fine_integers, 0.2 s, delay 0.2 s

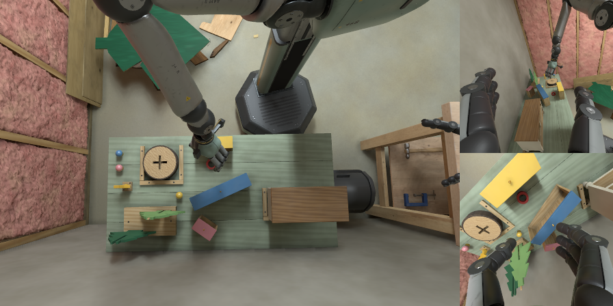R 346 -503 262, 34 -7 -94, 67 72 19, 67, tips 0 -44 145, 23 41 146, 0 41 146, -23 41 146. L 497 53 558, -13 -99 -7, -94 14 -32, 126, tips 0 76 145, 23 -74 147, 0 -74 147, -23 -74 147. Base. Camera 441 -456 1190, -10 3 -99, 25 97 0
34604,-50339,26223,10614,25832,996,6708,0,-4383,14501,2303,4077,14645,0,4096,14643,-2303,4115,14640,49747,5263,55839,9696,-15447,13130,12610,0,7575,14486,2303,-7408,14653,0,-7408,14653,-2303,-7408,14653,0,0,0

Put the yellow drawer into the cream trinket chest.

28706,-48197,20680,20989,22290,885,6695,0,-4362,14502,2303,4128,14646,0,4108,14640,-2303,4106,14640,49748,5263,55837,9689,-15452,13138,12610,0,7576,14485,2303,-7410,14652,0,-7410,14652,-2303,-7410,14652,9,3,4
